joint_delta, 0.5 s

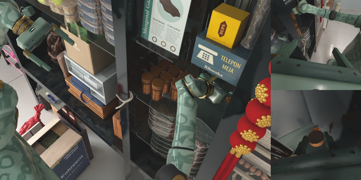R joints 86 25 -54 66 38 -85 -103, 771 -301 1192, 85 -35 -40, -38 -93 1, 50. L joints 94 56 -34 118 -89 93 140, 379 146 1341, 26 -81 -52, -96 -17 -21, 110. Torso joints 336. Camera 81 -466 1871, 49 45 -74, 68 -74 0

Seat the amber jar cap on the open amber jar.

R548440472295465659414490 L500500500501500499501500
